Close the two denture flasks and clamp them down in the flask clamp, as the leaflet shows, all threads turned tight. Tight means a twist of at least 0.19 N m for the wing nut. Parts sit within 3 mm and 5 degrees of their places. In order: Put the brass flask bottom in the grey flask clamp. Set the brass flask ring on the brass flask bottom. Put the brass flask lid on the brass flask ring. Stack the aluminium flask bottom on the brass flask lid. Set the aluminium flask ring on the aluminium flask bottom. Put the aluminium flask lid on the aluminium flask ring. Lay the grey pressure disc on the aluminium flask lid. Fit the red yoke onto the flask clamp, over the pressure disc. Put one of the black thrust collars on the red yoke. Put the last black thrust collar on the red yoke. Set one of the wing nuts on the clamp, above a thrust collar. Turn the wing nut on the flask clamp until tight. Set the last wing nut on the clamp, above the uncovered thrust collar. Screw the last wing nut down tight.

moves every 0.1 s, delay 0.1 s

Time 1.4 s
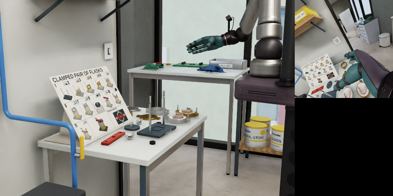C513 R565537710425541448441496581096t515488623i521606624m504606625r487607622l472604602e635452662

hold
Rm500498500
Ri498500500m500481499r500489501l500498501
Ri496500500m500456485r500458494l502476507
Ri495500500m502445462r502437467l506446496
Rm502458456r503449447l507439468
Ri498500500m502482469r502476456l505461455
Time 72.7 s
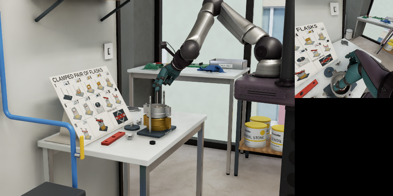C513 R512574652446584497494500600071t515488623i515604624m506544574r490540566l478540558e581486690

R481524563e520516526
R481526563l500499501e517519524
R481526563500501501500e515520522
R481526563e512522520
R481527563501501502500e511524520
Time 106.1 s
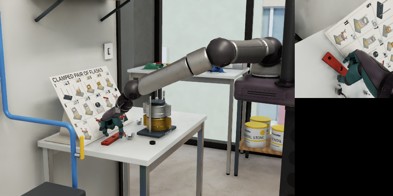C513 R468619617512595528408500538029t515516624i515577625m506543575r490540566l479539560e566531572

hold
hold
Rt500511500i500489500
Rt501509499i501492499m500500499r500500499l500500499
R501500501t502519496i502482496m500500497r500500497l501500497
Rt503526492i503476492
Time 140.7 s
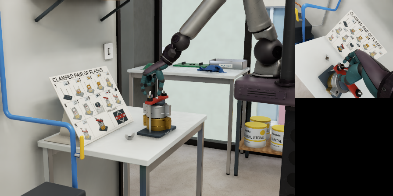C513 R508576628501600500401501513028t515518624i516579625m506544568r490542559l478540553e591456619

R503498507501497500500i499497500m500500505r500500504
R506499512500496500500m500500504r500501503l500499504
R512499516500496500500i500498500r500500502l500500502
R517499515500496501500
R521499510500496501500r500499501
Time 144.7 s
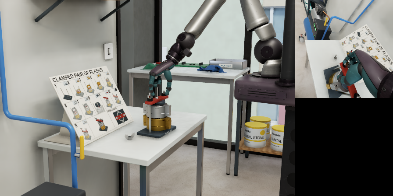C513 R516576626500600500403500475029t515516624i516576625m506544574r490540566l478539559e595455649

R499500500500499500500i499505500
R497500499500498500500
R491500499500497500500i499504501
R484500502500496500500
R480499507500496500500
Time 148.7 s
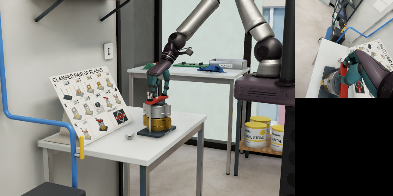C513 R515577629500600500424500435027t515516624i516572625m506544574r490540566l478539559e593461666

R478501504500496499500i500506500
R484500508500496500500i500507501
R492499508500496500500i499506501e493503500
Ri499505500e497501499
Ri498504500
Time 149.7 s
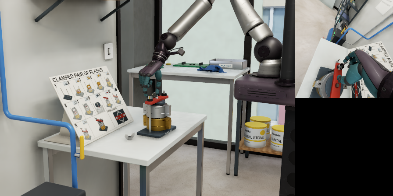C513 R508577631500600500429500430032t515515624i515581626m506544574r490540566l478539559e587464666

R500501498500495500500t500512500i500488500
R499503496500490500500i500488499
R498504496500487500500t500510500i500486499
R498503496500487500500i500498499
R499503497500488500500t501500499i501496499r500500499
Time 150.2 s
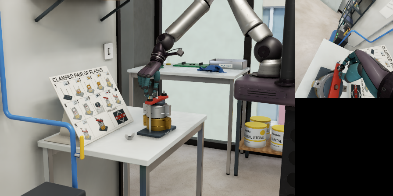C513 R507578630500600500436500423013t515529624i515569625m506544574r490540566l478539559e585466667

R500502497500491500500t501504498i502491498m500500497r500500497l501500498
R501501497500495500500t501513496i502482496
R501500498500503500500t501514496i502484496m500500497r500500497l501500497
R501500499500516500500m500500497r500500497
R501500500500530501500t502513496i502487496m500500497r500500497l501500498
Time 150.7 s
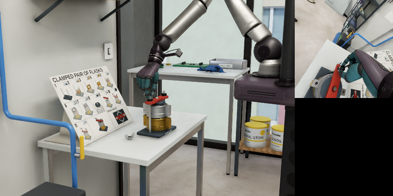C513 R506579629501600500442501419006t515532623i516563624m507544571r490540563l479539557e583468668

R501500500500540501500t502510497i501490497m500500497r500500497l500500498
R501499500500545501500t503512497i501489497m500500497r500500497l500500498
R502500500500545500500t503514496i501488496m500500497l500500498
R502500500501544500500t504514496m500500497r500501497l500501498
R501500501501539500500m500500497l500501498
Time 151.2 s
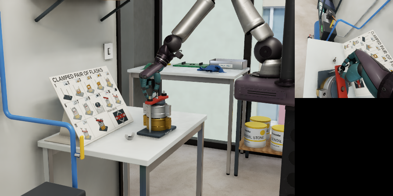C513 R506579629501600500408500461006t514532623i516563624m507544566r490540559l479539553e586461658

R501500501501533500500m500501498
R501500501500528501500i502486496m500501498r499501499l500501499
R502500501500526501500
R502500501501525500500t508514496r499502499l500501499
R502501501501524500500
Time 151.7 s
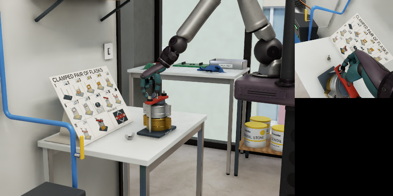C513 R506579628500600499400500504006t510532623i516562625m507545563r490542556l478541551e587457633

R502500502501524500500
R502500502501525500500t511515496e511528407
R502500502501527500500
R502500502501528500500
R502499501501525500500
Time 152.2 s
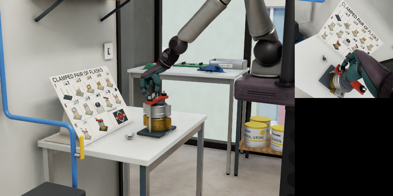C513 R506579628501600499407501537006t510532623i517562625m507545563r490543556l478542551e590464600

R502499502501517500500t514515496
R502499502
hold
hold
hold
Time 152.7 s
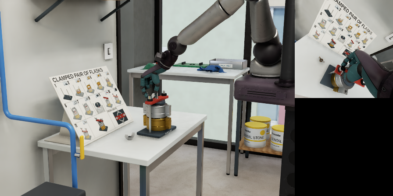C513 R506579628500600500415500552005t505533622i518562625m507545563r490543556l478542551e593475580

R503500503501493499500t515513497i499489496
R503501503500483499500t507505500i500495499
R503501503500475499500t500499500i500501500
R503501503500474499500t499497500i501503500
R502500502501475499500t498495500i501504500
R501499501501476500500t502491501i499508501m500499504r500500503l500499503
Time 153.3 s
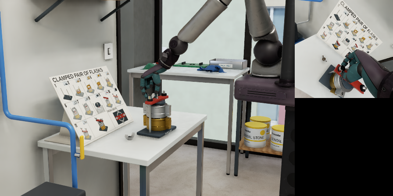C513 R506580629500600499405501532008t507532623i518564625m507545563r490543556l478542551e589463602

R501495500501479500500t506492501i498510500m500499506r500499504
R500485500500487501500t507494501i497507500m500500506r500498507l501498506
R500475499500496501500t506497501i498502500m499500506l500499504
R499466498500504501500m499500506r500501503l500500503
R498464497500509500500r500500502l500500502
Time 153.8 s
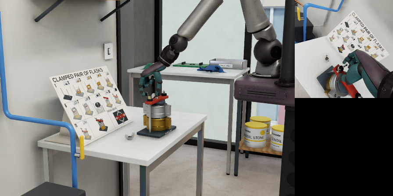C513 R506577629500600500400500509022t513522624i516574625m507544569r490541562l478539556e590456622

R493476495500514500500m500500502r500500502
R487495492500519500500m500500501
R481518489500522500500l501500501
R476534487500523500500r500499501
R475546486500523501500
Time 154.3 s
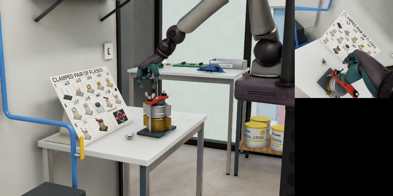C513 R503570627501600500404501529022t514521624i516573625m506544574r490541565l478539558e594462598

R474552486500524501500
R474556486500524501500
R474557486501524501500
R476558486501522500500
R480557488500519500500
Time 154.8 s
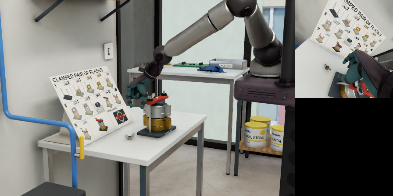C513 R491591621501600500419500558022t514521624i516573625m506544574r490540566l479539559e582492572

R486549492500514501500
R493539497
R498524500
hold
hold
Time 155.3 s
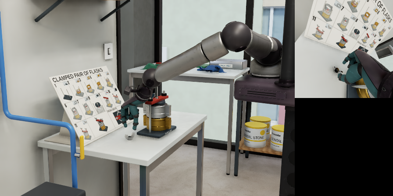C513 R485610618500600501431500572022t514521624i516573625m506544574r490540566l479539559e577517565

hold
hold
R501508499e500509498
R501517499499500500500e497515499
R501524499
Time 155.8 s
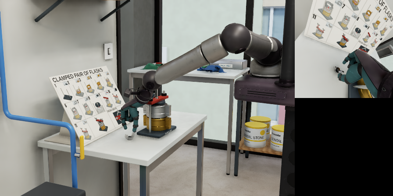C513 R485612618500600501431500572022t514521624i516573625m506544574r490540566l479539559e577518565

R501524500
R501519500
R501513500500500500500
hold
hold
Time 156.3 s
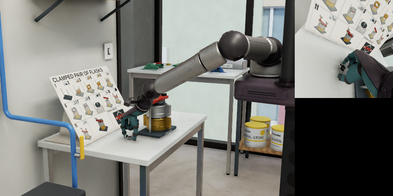C513 R485620617500600500431500572022t514521624i516573625m506544574r490540566l479539559e575524565

hold
Rt501506500i500494500
Rt501512500i500488500
hold
Rt500504499i500495499
Rt501512496i502487496m500500498r500500498l500500499
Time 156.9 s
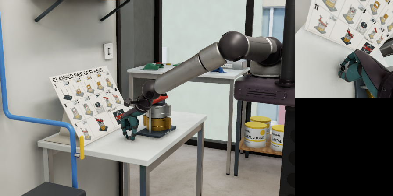C513 R485620617500600500431500572009t515531625i515565626m506544574r490540566l479539559e575525565

Rt502519493i503480493m500500497r500500497l500500497
Rt502521493i503479493l501500497
Rm500500497r500500497
R502499501i503481493m500500497r500500497l501501498
R502493501500498500500m500500497l500501498
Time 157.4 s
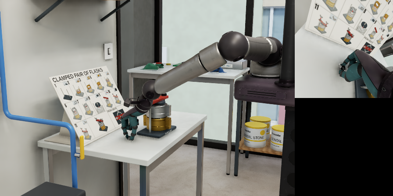C513 R485620617500600500431500572005t516533624i515562625m506544571r490540563l479540556e575525565

R502485501500495500500m500500497r500500497l500500498
R501478501500493500500m500500497l500500498
R501474500500492500500m500500497r500501497l500501498
R501467501500490500500
R501457500500487500500m500500497r500501498l500501498
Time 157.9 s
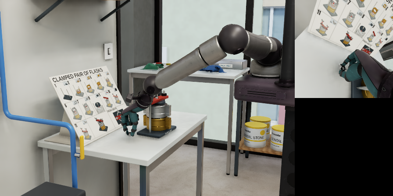C513 R485615617500600500426500568005t516533624i515562625m506544566r490540559l478541553e575518566

R501444501500483500500
R501435501500479500500
R502430502500477500500m500501499r500501499e510423542
R503430503500476500500e514426549
R507437508500476500500e515431556
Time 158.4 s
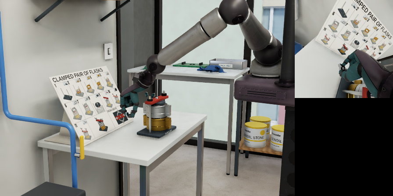C513 R485594617500600500413500549005t516533624i515562625m506544563r490541557l478541551e577491577

R512447513499475500500r499502499e515435566
R519458520499475500500e514440576
R523467526500474500500
R528477530500474500500
R531483534500474500500
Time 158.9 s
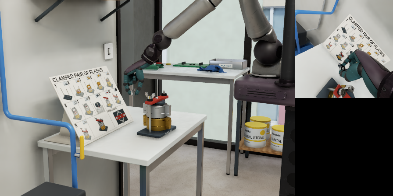C513 R490573623501600499401501516005t516533624i515562625m506545563r489543556l478542551e584465604

R535489536500474500500e518476581
R536491539500474500500e520483569
R537493539500474501500e520489556
R537494540500474501500
R537496540500474501500
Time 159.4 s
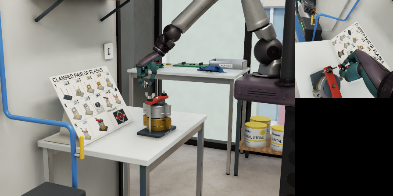C513 R504568637501600500402501480005t516533624i515562625m506545563r489543556l478542551e592455635

R537497540500474500500
R537502540500474500500
R535506538499475500500
R527515528499482500500
R516520516500489500500
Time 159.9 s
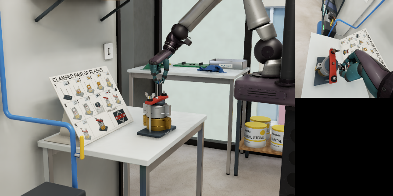C513 R518568652500600500415500447005t516533624i515562625m506545563r489543556l478542551e597453647

R507517506
R503510502
hold
hold
hold
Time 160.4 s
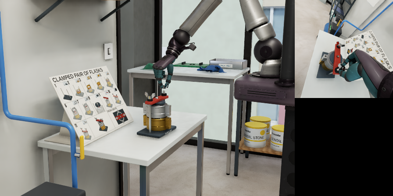C513 R522574656500600500421500439005t516533624i515562625m506545563r489543556l478542551e594456652

R501502500
R501504499500500499500
R501506499
R501506500
R501507500
R502507500
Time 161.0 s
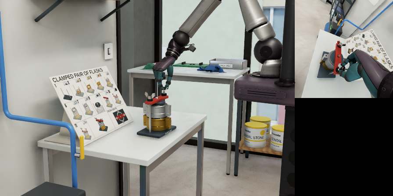C513 R522576656501600500421501439005t516533624i515562625m506545563r489543556l478542551e593456652

R502507500
R502505500500502501500
R501503500500512501500
R501501500500523500500
R500501499500532500500e510493487
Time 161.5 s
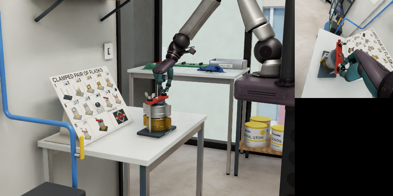C513 R522578656500600500419500441005t515533624i515562625m506545563r489543556l478542551e592457653

R500501500500536500500
R500501500500538500500
R500500500500538500500
R501501500501536500500e504495481
R501501500501534499500
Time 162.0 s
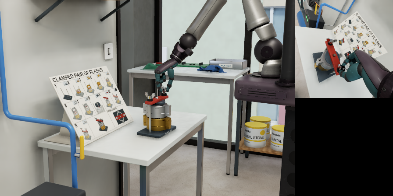C513 R522578656500600499401500485006t514532624i515561625m506545563r489543556l478542551e596454649

R501501500500532499500
R501501501500531499500
R501501501500528500500
R501500501501520500500
hold
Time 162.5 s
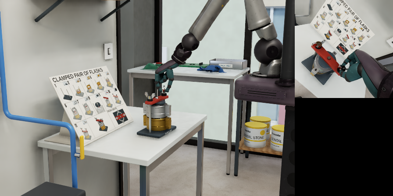C513 R522578656501600499404501529005t513533624i515561625m506545563r489543556l478542551e594453633

hold
R502501501500502500500t506521493i503483494
hold
hold
hold
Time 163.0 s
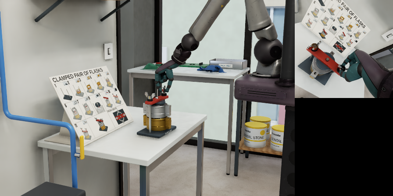C513 R522578656501600500407501538005t514533624i516562625m506545563r489543556l478542551e594454626

R502499500t502511497i501491497
R504498500t500499500i500499500
R505497500t500498500i500502500
R506496500t500495500i500503500
R506495500t501488500i500509500m500500502r500499502l500499501
R506494500t501485500i500515499m500499507r501496503l501497503
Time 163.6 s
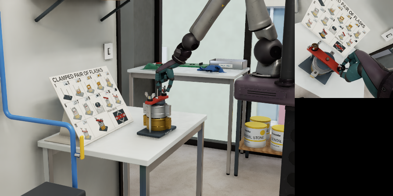C513 R523578656501600500408501538010t514531624i516566625m506545563r489543556l478542551e595454626

R505494499i500515499m500498507r500499505l501498505
R505495500i499506500m500499507r500499504
R504496502500499501500i499499500m500500505r500500506
R505497506500498501500m500500504r500499505l500500502
R509499511500497501500i500498500
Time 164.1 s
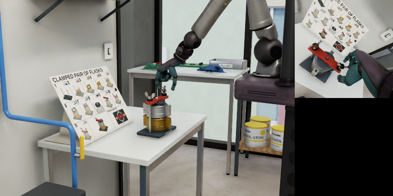C513 R524576656501600500408501538030t515516624i515580625m506543572r490541562l478539556e598452627

R515499513500496500500m500500501r500500502l500500502
R520500510500496500500
R523499504500496500500l501500502
R522500496500496500500
R521500491500496500500
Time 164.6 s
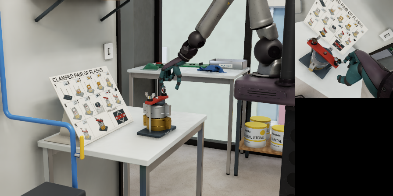C513 R530576659500600500406500533031t515516624i515580625m506543574r490540566l478539558e601451631

R516500485500496500500i500496500
R511500482500496500500
R503500479500496500500i501494500
R496500480500496500500
R489500482500496500500i502495500
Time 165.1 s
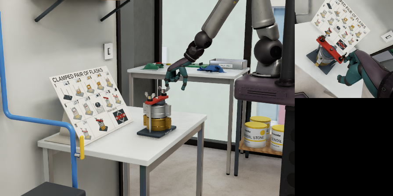C513 R535576654500600500404500528031t515516624i514580625m506543574r490540566l479539559e605450628

R483500487500496500500
R479500494499496500500
R478500500499496500500i501501501e488503519
R480500508500496500500i501503501e488503525
R483500514500496500500i500505501e490503528
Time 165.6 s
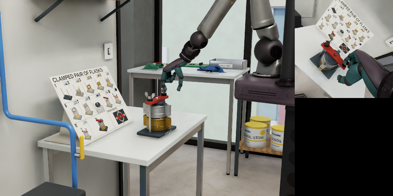C513 R529576650500600500403500523027t515516624i516573625m506543574r490540566l479539559e602451629

R489500520500496500500i500506500e493502531
R495500523500496500500i499506500e498502532
R503500524500496500500i499505500e503501530
R510500523500497501500i499505500e508500526
R516500518500497501500e511499519
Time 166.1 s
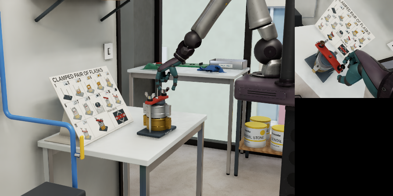C513 R524576656501600500402501518030t515516624i516578626m506543574r490540566l479539559e600452641

R521500513500497500500i498501500e513497512
R523499506500496500500i498499500e513496504
R524499499500496500500i498497499e513496498
R521499491499496500500i499495499e512496493
R517500486499497500500i500494499e510497491
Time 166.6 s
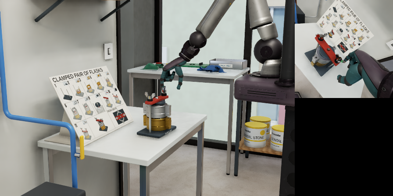C513 R531576661500600500401500512033t515516624i514584626m506543574r490540566l479539559e605451645

R510500481500496500500i501493500e506498491
R504500479500496500500i502493500
R496500480500496500500i502493500
R490500482500496500500i502495500
R487500487500496500500i502497500
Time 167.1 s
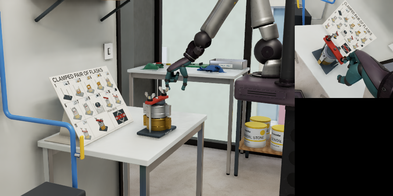C513 R535576654500600500400500508029t515516624i514577625m506543574r490540566l479539559e607450642

R488501493500496500500
Ri501502501
Ri501504501
Ri501505501
Ri501505501
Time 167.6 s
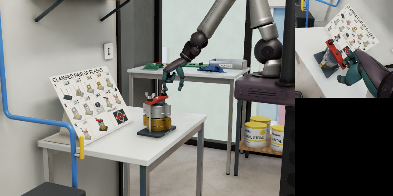C513 R531576651500600500400500504027t515516624i515574625m506543574r490540566l479539559e605450643

Ri501506500
R500500500
Ri500505500
hold
Ri499505500
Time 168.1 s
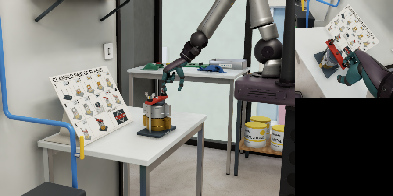C513 R531576651500600500400500503029t515516624i516577625m506543574r490540566l479539559e605450643

hold
R499500500500499500500
R496500499500498500500
R490500501500497500500i499503500
R484500506500496500500
